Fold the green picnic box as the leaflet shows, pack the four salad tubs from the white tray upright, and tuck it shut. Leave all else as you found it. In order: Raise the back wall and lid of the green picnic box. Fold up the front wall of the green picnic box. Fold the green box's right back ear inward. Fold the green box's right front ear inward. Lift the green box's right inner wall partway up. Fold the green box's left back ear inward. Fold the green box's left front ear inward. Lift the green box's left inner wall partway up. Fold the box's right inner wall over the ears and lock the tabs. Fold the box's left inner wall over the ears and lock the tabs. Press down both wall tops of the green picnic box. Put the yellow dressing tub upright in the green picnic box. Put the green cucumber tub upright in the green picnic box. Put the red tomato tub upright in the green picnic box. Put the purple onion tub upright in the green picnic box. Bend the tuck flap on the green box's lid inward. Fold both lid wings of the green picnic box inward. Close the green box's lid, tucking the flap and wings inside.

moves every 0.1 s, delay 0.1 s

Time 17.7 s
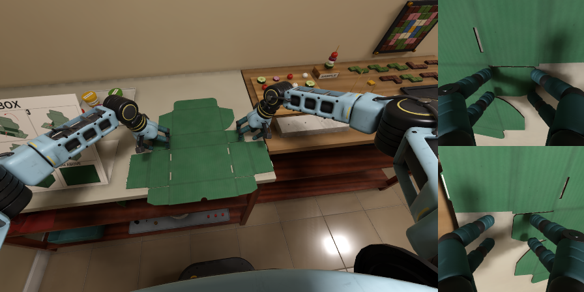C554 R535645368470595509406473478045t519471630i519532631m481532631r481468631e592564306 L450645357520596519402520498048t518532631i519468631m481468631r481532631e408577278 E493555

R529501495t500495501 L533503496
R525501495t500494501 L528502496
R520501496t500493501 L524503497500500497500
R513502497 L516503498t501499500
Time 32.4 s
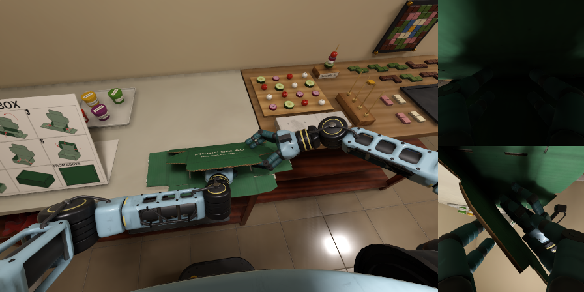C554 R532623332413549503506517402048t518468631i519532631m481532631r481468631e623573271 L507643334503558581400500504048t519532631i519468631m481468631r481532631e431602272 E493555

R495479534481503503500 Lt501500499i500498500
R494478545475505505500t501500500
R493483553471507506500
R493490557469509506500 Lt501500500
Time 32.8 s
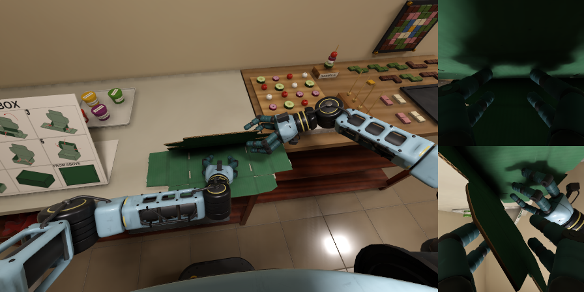C554 R531616344411546496502494400047t519469631i519532631m481532631r481468631e618576279 L507644334504558581400500504048t519532631i519468631m481468631r481532631e431602272 E493555

R497498556469511504500
R502505553470513503500
R513509544474514503500t499499500
R524511535478514503500
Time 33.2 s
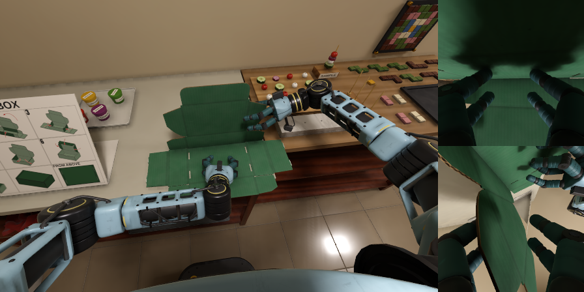C554 R531616362408538491491458409047t519469631i519532631m481532631r481468631e603580293 L507644334504558581400500504048t519532630i519468631m481468631r481532631e431602272 E493555

R535509525485511502500 Li500498501
R541507518491508501500 Lt501501501
R537504512495505500500
R527502507
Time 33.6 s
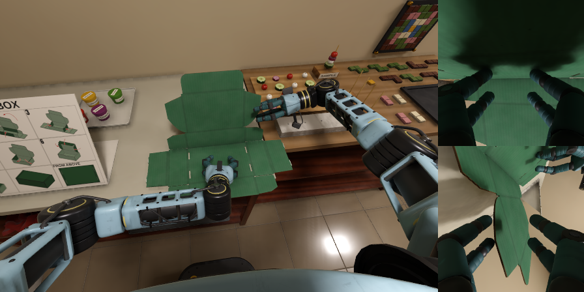C554 R542619371406535495483443420048t518468631i519532631m481532631r481468631e594579299 L507644334503558581400500504048t519532631i519468631m481468631r481532631e431602272 E493555

R515501503
hold
hold
hold
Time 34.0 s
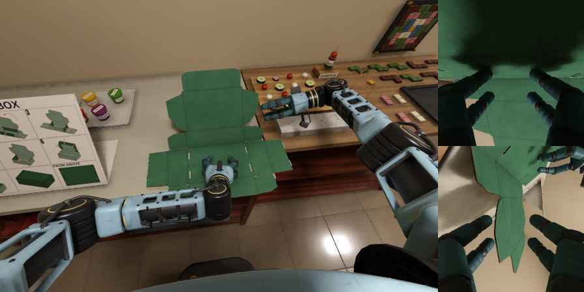C554 R548619373406535496481442421048t518468631i519532631m481532631r481468631e592578302 L507644334503558581400500504048t519532631i519468631m481468631r481532631e431602272 E493555

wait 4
R499500500
hold
hold
hold
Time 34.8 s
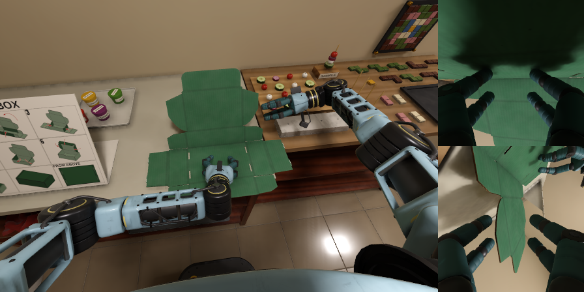C554 R548619373406535497481442421048t518468631i519532631m481532631r481468631e591578302 L507644334503558581400500504048t519532631i519468631m481468631r481532631e431602272 E493555

hold
R499500498500499498500t500505500i500495500m500495500r500505500 L499498498t500495500i500504500m500505500r500495500
R500501498501498496500 L499492496i500505500
R502503497502496491500t500505500i500495500m500495500r500505500 L499483492499502501500t500495500m500506500r500495500
R503505494504494486500t500504500i500495500m500495500r500505500 L500477487500504504500t500499500i500501500m500502500r500498500
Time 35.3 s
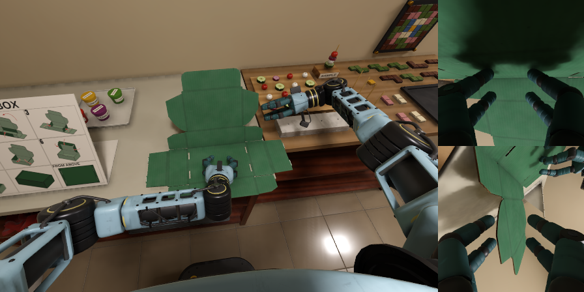C554 R548620372407537495481442421041t518472631i519529631m481529631r481471631e591577301 L507642333503559581400500504041t519528631i519471631m481471631r481528631e431602271 E493555

R504507492505491480500t500506499i500490498m500490498r500510498 L499481482499509509500t500490497i500515496m500516496r500484496e492489507
R506509491506489476500t500502500i500497500m500497500r500503500 L498489479498515514500t500499500i500502500m500502500r500498500
R506511492506488473500t500506499i500490498m500490498r500510498 L497495475497522521500m500499500
R506512492507488472500t500499501i500502501m500502501r500498501 L496499471496527526500t500503501i500496501
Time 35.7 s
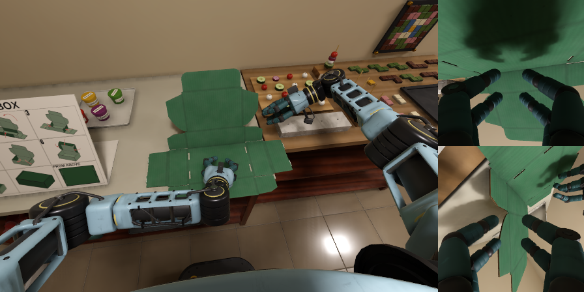C554 R550623370419558489477452415029t518476630i519522631m481522631r481478631e594574302 L507637327506561579402489516029t519523630i519478630m481479630r481521630e428599273 E493555

R507512492507488471500 L495500468496531530500
R507512491507487472500i500505501m500505501r500495501 L496500467495533531500
R506513492507488474500 L496500467495534532500
R504515492506490478500 L496500467495534532500
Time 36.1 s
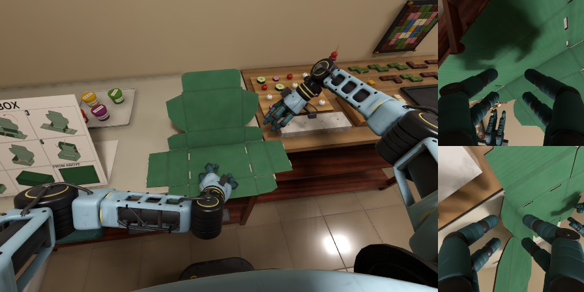C554 R553629368444581485477467408031t518476631i519523631m481523631r481477631e597570302 L506637316512568573423460549034t519525631i519475631m481475631r481525631e424594276 E493555

R501520494504493484500 L496500467495533532500
R499523495503495489500 L496500467495532531500
R497522496 L497502471496528527500e508482516
R497518497 L497506476499523522500e509486513
